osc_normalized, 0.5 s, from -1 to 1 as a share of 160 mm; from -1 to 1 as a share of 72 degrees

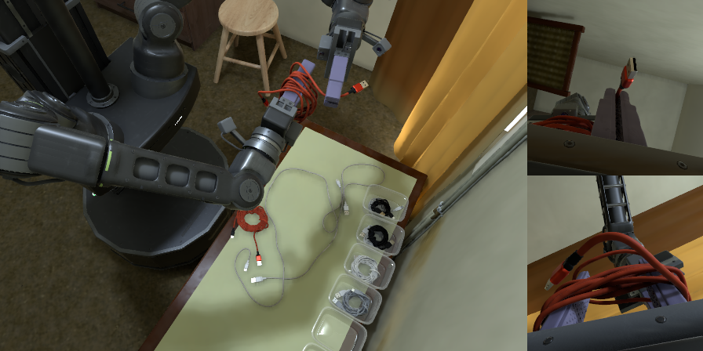R 517 120 507, -6 99 14, 19 -12 97, 60. L 598 70 547, 29 -96 0, 2 1 100, 3. Camera 719 -361 1045, -25 41 -87, 86 52 0

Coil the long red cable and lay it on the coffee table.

[0.000, 0.000, 0.000, 0.000, 0.000, 0.000, -0.13, 0.007, -0.027, -0.018, 0.001, -0.004, 0.004, 0.99]
